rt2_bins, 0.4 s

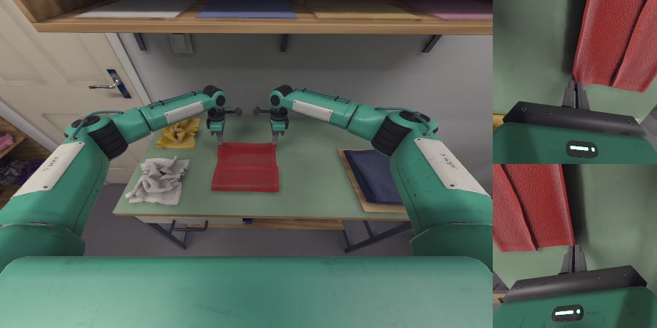R 681 -130 883, -11 0 -99, 99 -1 -11, 3. L 681 121 881, -11 0 -99, -99 0 11, 4. Base. Head 0 52. Camera 132 0 1420, 61 0 -79, 0 -100 0

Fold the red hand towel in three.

0 99 129 155 128 112 128 243 99 129 155 128 112 128 241 128 128 128 128 128
